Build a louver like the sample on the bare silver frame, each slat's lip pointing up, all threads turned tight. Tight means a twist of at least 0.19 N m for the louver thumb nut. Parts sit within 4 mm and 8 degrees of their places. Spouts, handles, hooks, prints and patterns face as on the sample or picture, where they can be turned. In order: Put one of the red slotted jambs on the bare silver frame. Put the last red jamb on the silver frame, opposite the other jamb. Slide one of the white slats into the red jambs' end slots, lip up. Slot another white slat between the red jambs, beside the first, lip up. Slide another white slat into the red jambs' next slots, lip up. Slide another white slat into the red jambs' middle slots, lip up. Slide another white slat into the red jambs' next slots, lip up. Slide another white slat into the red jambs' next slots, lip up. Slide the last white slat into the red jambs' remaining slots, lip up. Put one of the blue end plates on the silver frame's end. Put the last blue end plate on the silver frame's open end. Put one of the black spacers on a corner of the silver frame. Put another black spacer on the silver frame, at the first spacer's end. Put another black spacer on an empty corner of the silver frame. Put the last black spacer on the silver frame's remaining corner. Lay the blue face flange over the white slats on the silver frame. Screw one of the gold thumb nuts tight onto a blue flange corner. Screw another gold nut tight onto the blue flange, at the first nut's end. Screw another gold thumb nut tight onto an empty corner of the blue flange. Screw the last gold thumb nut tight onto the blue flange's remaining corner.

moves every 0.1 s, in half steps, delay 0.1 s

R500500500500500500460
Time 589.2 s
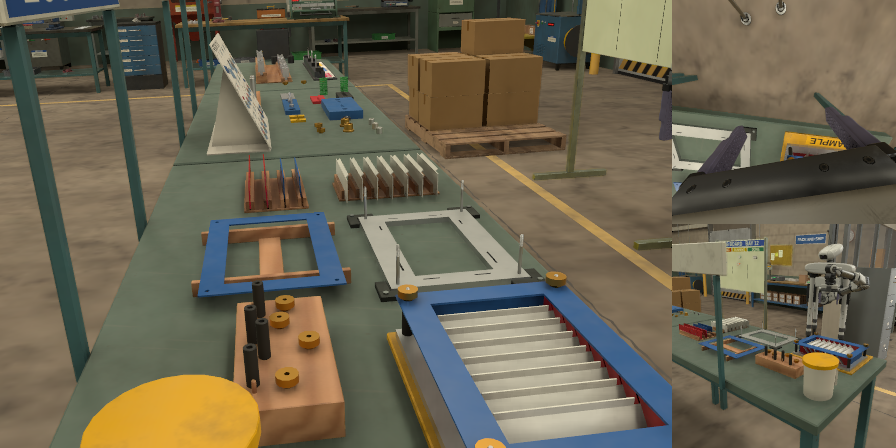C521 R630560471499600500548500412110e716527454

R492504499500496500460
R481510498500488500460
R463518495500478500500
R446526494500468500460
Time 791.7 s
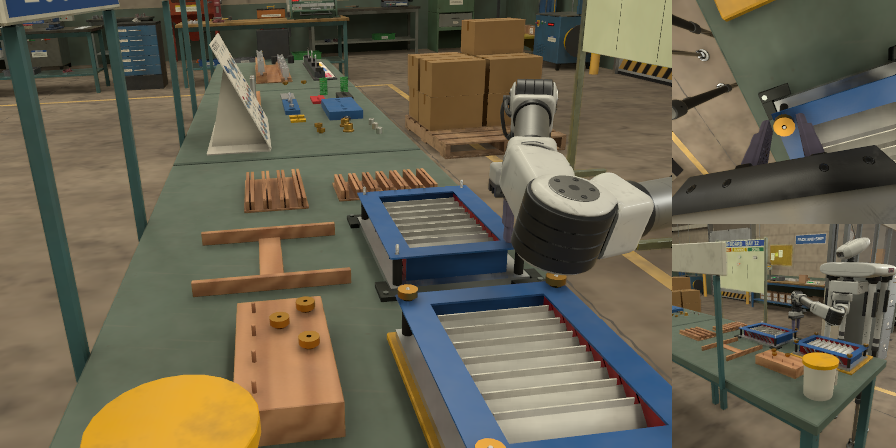C521 R574604495499600500400499497034e559564407

R500500500500408500500
R498498499500384500500
R498500499500384500500
R500500500500382500500
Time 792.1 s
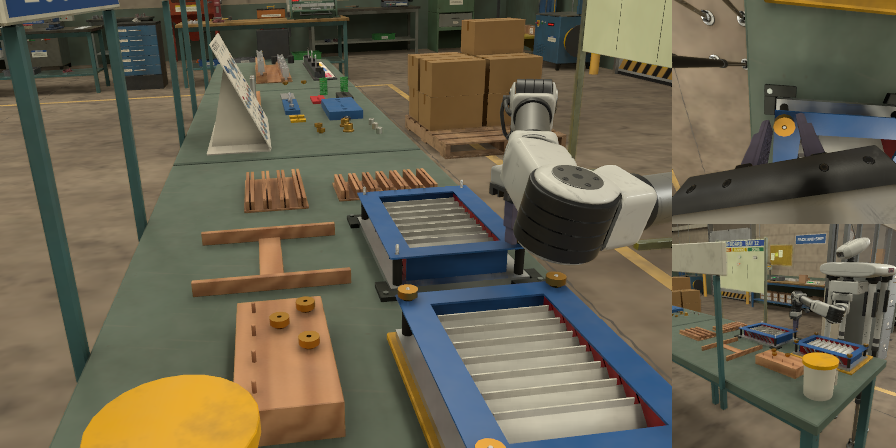C521 R574604495499600500414499449034e559560407

R502500501500382500500
R502500501500382500500
R501500498500382500500
R501500498500382500500
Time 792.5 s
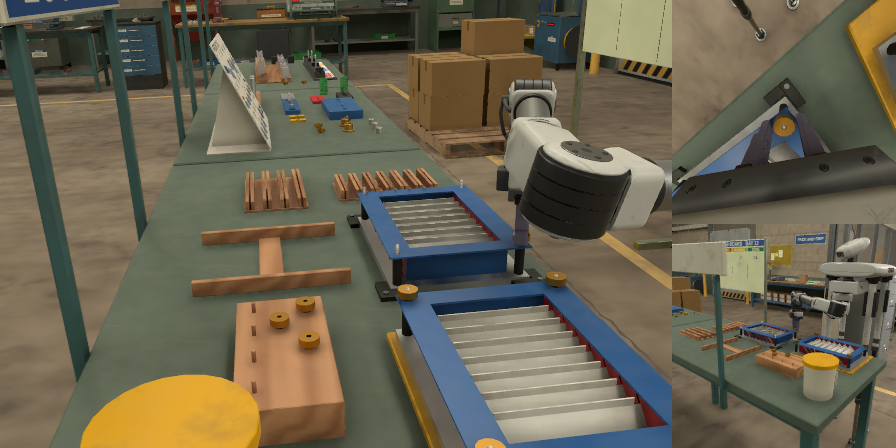C521 R574604495500600499479499402034e560553406

R500500500500382500500e507474494
R500500500500384500500
R500500500500384500500
R500500500500382500500
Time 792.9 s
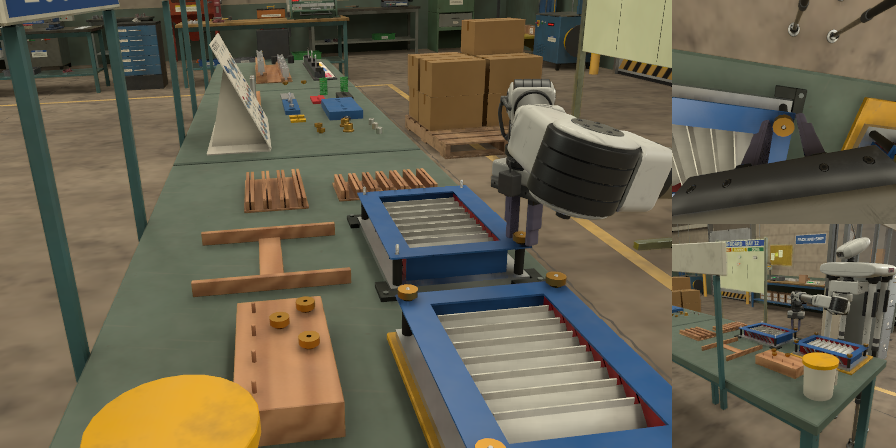C521 R574604495500600499557499418034e562547405

R500500500500382500500
R500500500500382500500
R500500500500382500500
R500500500499382502500e506480501
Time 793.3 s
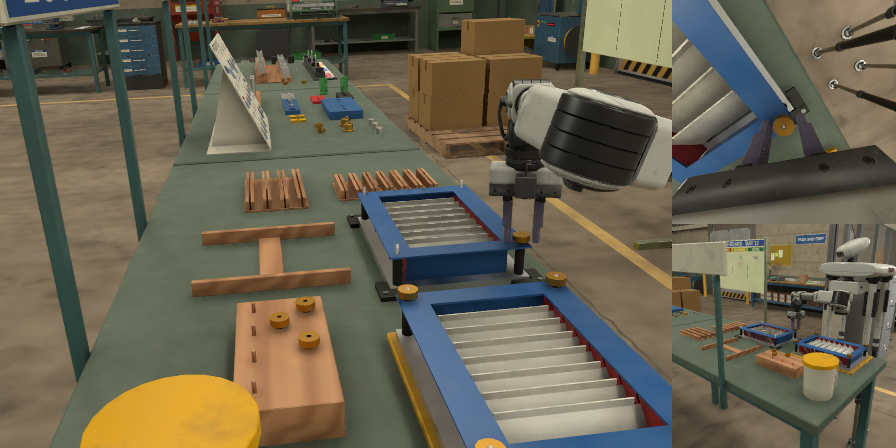C521 R574604495501600500599499486034e565539405

R500500500499382502500e502496496
R500500500500384500500e501498498
R500500500500384500500e499504497
R500498500500382500500e502496501
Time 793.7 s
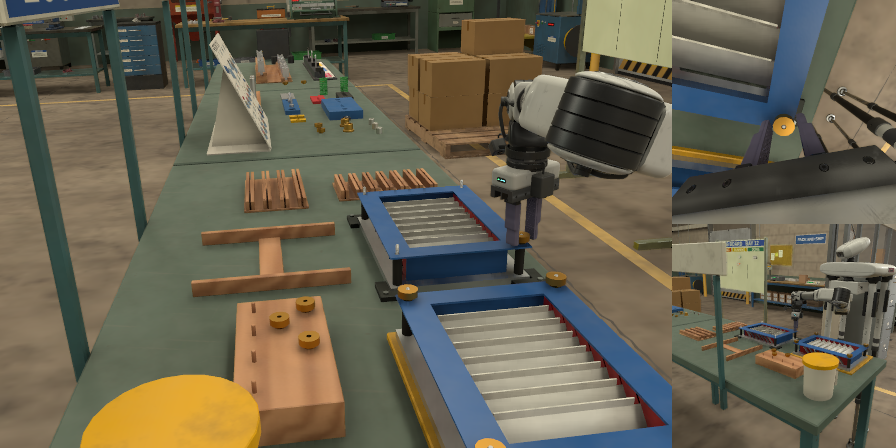C521 R574604494500600500578499563034e566536404

R499500502500382500500e497508501
R498500499500382500500e499498502
R500500500500382500500e497506501
R500500500497382501500e497500501
